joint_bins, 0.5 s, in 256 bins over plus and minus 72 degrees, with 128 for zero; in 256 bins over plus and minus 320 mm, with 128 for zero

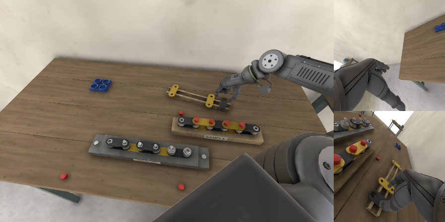R joints 100 109 -112 107 111 -52 -48, 357 -470 61, 0 1 -100, 80 60 0, 24, tips 13 14 104, 13 65 106, 5 37 62, -8 34 56, -18 33 50. L joints 144 81 -119 107 89 -77 26, 475 400 302, 0 0 -100, -100 0 0, 81, tips 13 10 103, 18 -89 104, 3 -90 105, -11 -90 102, -24 -88 86. Torso joints 678. Base. Head -33 51. Camera 115 -42 522, 52 -34 -78, -54 -84 0

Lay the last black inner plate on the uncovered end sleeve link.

128 128 126 127 130 131 126 77 128 128 128 128 128 128 128 128 128 128 128 128 128 128 128 128 128 128 128 128 128 128 255 128 128 128 128 128 128 128 128 128 128 128 128 128 128 128 128 128 128 128 128 128
